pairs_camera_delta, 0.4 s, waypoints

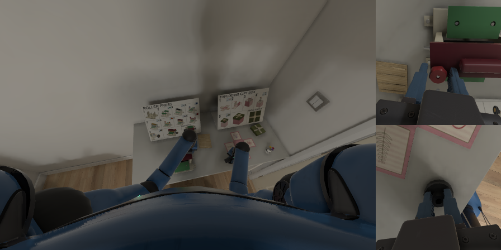R 317 253 918, 0 53 85, 68 62 -39, 20. L 9 178 850, 0 53 85, -100 3 -2, 37. Base. Camera 941, 0 -53 -85

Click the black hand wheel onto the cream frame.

R: position x=+0 y=+0 z=+0 grip=-20 | L: position x=-2 y=-18 z=-29 rotation rx=-0.2 ry=-3.4 rz=-8.5 grip=+31 | base forward=+0 left=+0 turn_left=+0.0
